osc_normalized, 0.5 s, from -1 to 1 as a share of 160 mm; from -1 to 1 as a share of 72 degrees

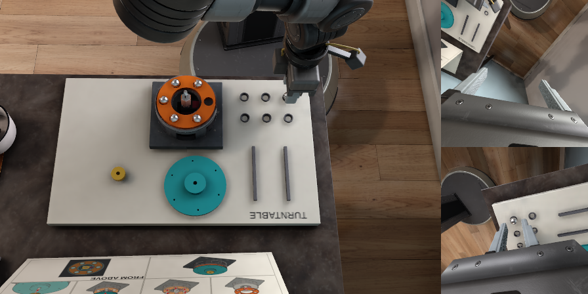R 407 -114 808, 0 0 -100, 98 -19 0, 30. L 566 79 1104, 0 0 -100, -17 98 0, 110. Camera 782 -359 1564, -35 11 -93, 21 98 3

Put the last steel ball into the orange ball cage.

[-0.011, 0.001, -0.075, 0.000, 0.000, 0.000, 0.45, 0.000, 0.000, 0.000, 0.000, 0.000, 0.000, -1.00]
